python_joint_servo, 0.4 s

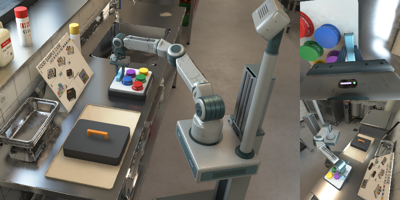R joints -94 -77 -106 53 -70 85 -101, 391 -601 73, 1 -1 -100, 91 -41 1, 24. Torso joints 540. Base. Camera 653 1225 1217, -20 -79 -58, -98 21 4
arm.servo_j([-1.644, -1.336, -1.848, 0.929, -1.216, 1.484, -1.767])
arm.gripper.move(0.024)
torso.move(0.540)
base.move(0.000, 0.000, 0.000)

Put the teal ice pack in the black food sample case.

arm.servo_j([-1.645, -1.336, -1.849, 0.926, -1.216, 1.485, -1.768])
arm.gripper.move(0.040)
